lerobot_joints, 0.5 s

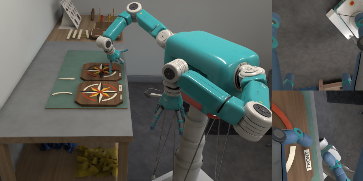R joints 40 108 -63 117 100 -100 -85, 180 -556 90, -61 -18 -77, -28 96 0, 26, tips 0 -20 111, 95 0 110, 0 20 111, -102 0 103. L joints 77 57 -50 114 -82 106 -16, 406 205 198, 0 0 -100, 0 -100 0, 126, tips 0 73 123, 73 0 123, 0 -73 123, -73 0 123. Torso joints 447. Base. Camera 972 802 793, -49 -71 -50, -84 54 5
{"right_j1.pos": 39.8, "right_j2.pos": 108.4, "right_j3.pos": -63.0, "right_j4.pos": 117.2, "right_j5.pos": 99.8, "right_j6.pos": -100.0, "right_j7.pos": -85.5, "right_grip.pos": 21, "right_thumb_x.pos": 0.0, "right_thumb_y.pos": -19.6, "right_thumb_z.pos": 111.3, "right_index_x.pos": 95.2, "right_index_y.pos": 0.0, "right_index_z.pos": 109.5, "right_middle_x.pos": 0.0, "right_middle_y.pos": 19.8, "right_middle_z.pos": 111.4, "right_ring_x.pos": -101.5, "right_ring_y.pos": 0.0, "right_ring_z.pos": 103.0, "left_j1.pos": 77.3, "left_j2.pos": 56.7, "left_j3.pos": -50.3, "left_j4.pos": 113.5, "left_j5.pos": -82.3, "left_j6.pos": 105.9, "left_j7.pos": -16.5, "left_grip.pos": 100, "left_thumb_x.pos": 0.0, "left_thumb_y.pos": 72.7, "left_thumb_z.pos": 123.1, "left_index_x.pos": 72.8, "left_index_y.pos": 0.0, "left_index_z.pos": 123.1, "left_middle_x.pos": 0.0, "left_middle_y.pos": -72.8, "left_middle_z.pos": 123.1, "left_ring_x.pos": -72.8, "left_ring_y.pos": 0.0, "left_ring_z.pos": 123.1, "t1.pos": 446.5, "forward.pos": 0.0, "left.pos": 0.0, "turn_left.pos": 0.0}

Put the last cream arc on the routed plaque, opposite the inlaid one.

{"right_j1.pos": 39.5, "right_j2.pos": 117.1, "right_j3.pos": -63.9, "right_j4.pos": 120.1, "right_j5.pos": 102.9, "right_j6.pos": -78.0, "right_j7.pos": -88.9, "right_grip.pos": 6, "right_thumb_x.pos": 0.0, "right_thumb_y.pos": -9.4, "right_thumb_z.pos": 106.3, "right_index_x.pos": 93.7, "right_index_y.pos": 0.0, "right_index_z.pos": 110.0, "right_middle_x.pos": 0.0, "right_middle_y.pos": 5.3, "right_middle_z.pos": 104.5, "right_ring_x.pos": -95.0, "right_ring_y.pos": 0.0, "right_ring_z.pos": 109.8, "left_j1.pos": 77.2, "left_j2.pos": 56.6, "left_j3.pos": -50.3, "left_j4.pos": 113.5, "left_j5.pos": -82.4, "left_j6.pos": 105.9, "left_j7.pos": -16.4, "left_grip.pos": 100, "left_thumb_x.pos": 0.0, "left_thumb_y.pos": 72.7, "left_thumb_z.pos": 123.1, "left_index_x.pos": 72.8, "left_index_y.pos": 0.0, "left_index_z.pos": 123.1, "left_middle_x.pos": 0.0, "left_middle_y.pos": -72.8, "left_middle_z.pos": 123.1, "left_ring_x.pos": -72.8, "left_ring_y.pos": 0.0, "left_ring_z.pos": 123.1, "t1.pos": 447.0, "forward.pos": 0.3, "left.pos": 0.0, "turn_left.pos": 0.0}
